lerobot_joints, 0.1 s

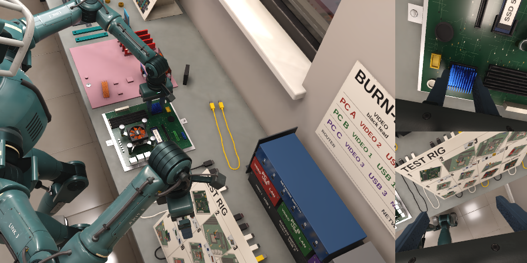R joints 121 65 -87 89 98 -113 28, 443 -402 363, 18 -1 -98, -4 -100 0, 110. L joints 91 33 -109 87 92 -72 -27, 503 166 29, 0 0 -100, -99 -17 0, 36. Torso joints 319. Base. Camera 296 -757 1170, 23 55 -80, 96 -25 11
{"right_j1.pos": 121.1, "right_j2.pos": 65.1, "right_j3.pos": -86.7, "right_j4.pos": 88.8, "right_j5.pos": 98.4, "right_j6.pos": -112.7, "right_j7.pos": 27.6, "right_grip.pos": 100, "left_j1.pos": 91.2, "left_j2.pos": 33.4, "left_j3.pos": -108.7, "left_j4.pos": 87.3, "left_j5.pos": 91.9, "left_j6.pos": -72.2, "left_j7.pos": -26.6, "left_grip.pos": 33, "t1.pos": 318.9, "forward.pos": 0.0, "left.pos": 0.0, "turn_left.pos": 0.0}

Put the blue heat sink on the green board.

{"right_j1.pos": 121.2, "right_j2.pos": 64.7, "right_j3.pos": -86.6, "right_j4.pos": 88.3, "right_j5.pos": 98.4, "right_j6.pos": -112.9, "right_j7.pos": 27.4, "right_grip.pos": 100, "left_j1.pos": 90.7, "left_j2.pos": 33.3, "left_j3.pos": -109.1, "left_j4.pos": 87.4, "left_j5.pos": 91.4, "left_j6.pos": -72.0, "left_j7.pos": -26.4, "left_grip.pos": 1, "t1.pos": 317.7, "forward.pos": -0.1, "left.pos": 0.0, "turn_left.pos": 0.0}
